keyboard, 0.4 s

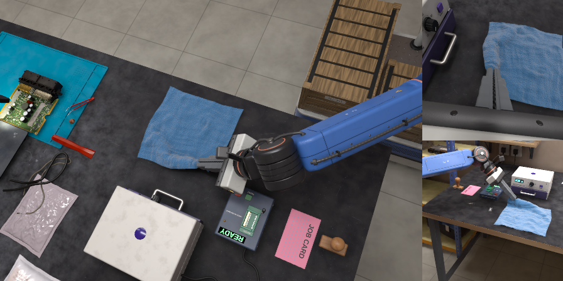R -129 860 260, -66 72 24, 33 0 94, 2. Camera 1694, -12 93 35, 99 13 0

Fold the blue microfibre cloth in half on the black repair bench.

> a3 r8 w15 k2 e1 j1 x2
